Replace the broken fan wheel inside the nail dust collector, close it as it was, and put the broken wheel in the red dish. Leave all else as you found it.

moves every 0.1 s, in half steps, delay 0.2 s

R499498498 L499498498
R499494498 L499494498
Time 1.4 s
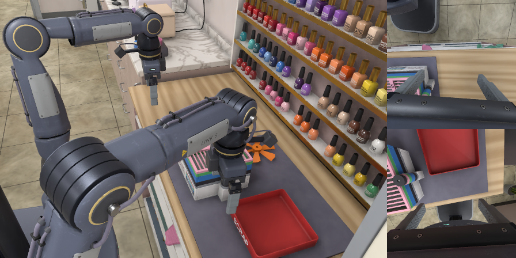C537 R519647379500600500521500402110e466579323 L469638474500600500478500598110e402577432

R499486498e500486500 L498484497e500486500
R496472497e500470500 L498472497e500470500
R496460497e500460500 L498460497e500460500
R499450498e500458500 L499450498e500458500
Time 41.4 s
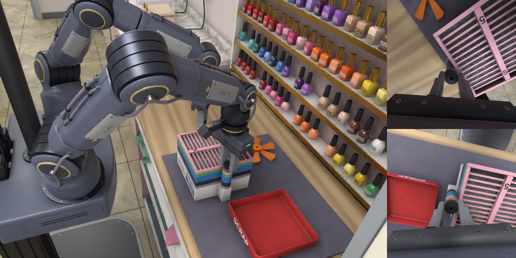C537 R526657411500600500442500581026e479559363 L510657460499600500469500405026e442561448

R496472497500504500500 L498462505499510498500
R491466484500516500500 L497466520500542500500
R485468469500532500500 L499480535500574500500
R479482450500552500500 L500492546500592500500
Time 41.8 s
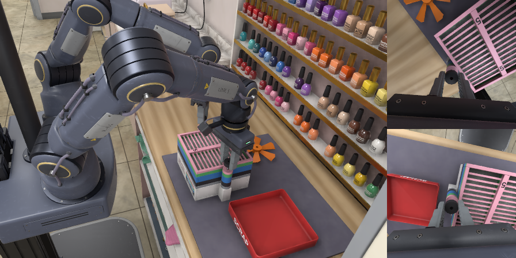C537 R526654411500600500444500583026e477558363 L510652460500600500462500408026e440559449

R474494432500568500500 L501496547500600500500
R471500423500578500500 L499498548500606500500
R471506427500576500500 L499498548500606500500
R475528438498564501500 L499498548500604500500
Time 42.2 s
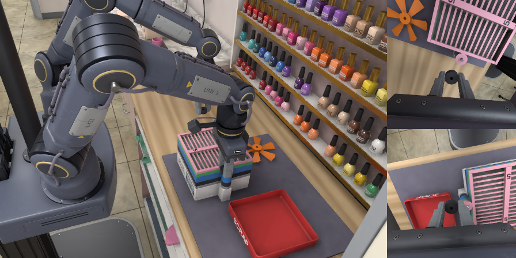C537 R522651398500600500484500599026e468552360 L510651470500600500411500454026e441555461

R479550450498550501500 L501500547500604500500
R486568471500530500500 L501510547500602500500
R494578490500512500500 L499526544500598500500
R497582499 L500560532500572500500
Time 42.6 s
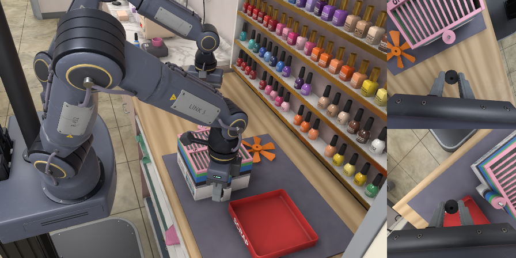C537 R517659386500600500528500596026e462550358 L511651480500600500405500531026e443553475

R498578501 L499592519500538500500
R498572501 L497612506500516500500
R498560501 L497608502500504500500
R497546502 L496596500
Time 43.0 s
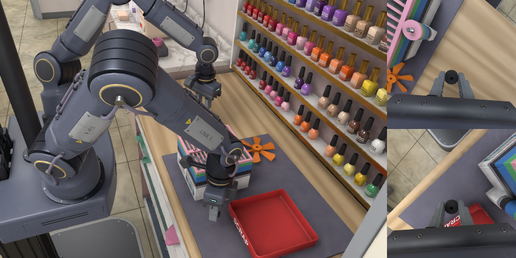C537 R517677385499600500530500595026e473557358 L511666486500600500428500569026e449557483

R497530502 L498580501
R497518499 L498554501
R497514499 L498532501
R498514501 L497520499
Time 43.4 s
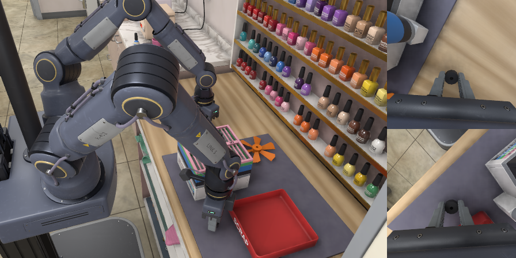C537 R517686385499600500530500595026e480562359 L511686486499600500428499570026e459568483

R499510503 L498516501
R498506501 L497510502
hold
hold
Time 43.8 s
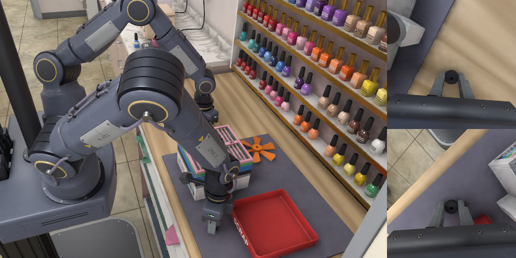C537 R517689385500600500530500595026e483564359 L511690486500600500428500570026e462571483

R498498501 L498500501
hold
hold
hold
L498498501
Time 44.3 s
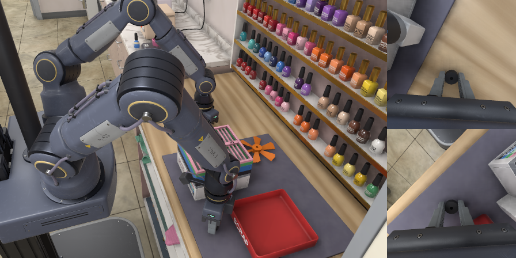C537 R517689385500600500530500595026e483564359 L512690486500600500428500570026e462571483

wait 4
R498498501500500500516 L497498502500500500517
hold
L498500501
hold
hold
hold
R498492501 L497488502
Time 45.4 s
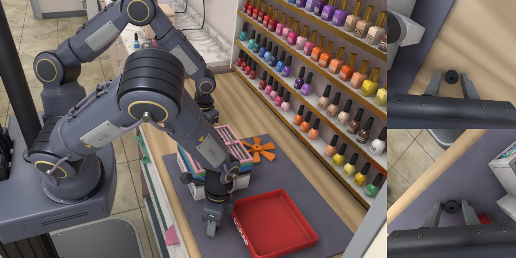C537 R517689385499600500530500595042e483564359 L511690486500600500428499570043e462571483

R498482501 L497468502500502500500
R496466500 L497440502
R496450500 L498416501
R498436501 L497400499
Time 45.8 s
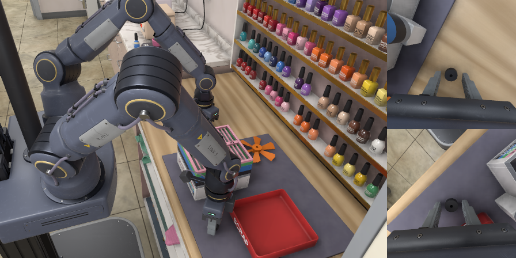C537 R517686385499600500530500595042e481563359 L511686486499600501429499570043e460569483

R498430501 L498394501
R498428501 L498396497500510500500
R498426501 L498400488500528500500
R500426504500504500500 L496424477500552500500
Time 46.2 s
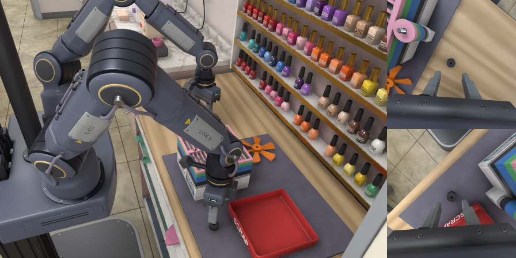C537 R517673385500600500530500595042e473557358 L511664486500600500429500571043e451559484

R500428509500508500500 L498460467500578500500
R506434524500522500500 L497486458500594500500
R513450541500540500500 L495496457498596501500
R517466555500554500500 L495498457498596501500
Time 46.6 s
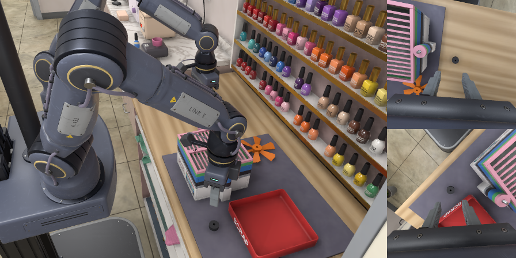C537 R517657386500600500535500594042e463551358 L511651480500600501468499595043e444553486

R519484563500562500500 L495500459500596500500
R521494566500566500500 L496500456500598500500
R521500566500568500500 L496500456500596500500
R519504563500564500500 L495498457500596500500
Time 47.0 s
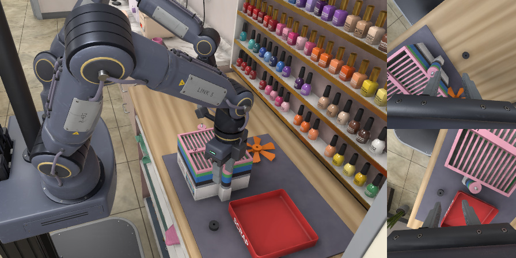C537 R521651398500600500570500572042e464550362 L510651471500600500539500592043e444554489

R515508551500552500500 L494500460498592501500
R510514534500536500500 L496508468497574499500
R504518516 L496522481499542498500
R500516504499504498500 L495524491500520500500
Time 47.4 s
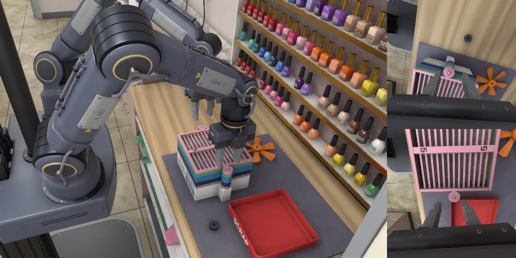C537 R526652410499600500593501536042e472552369 L510651461500600500589500545043e447556491

L496512497
L498502501
hold
hold
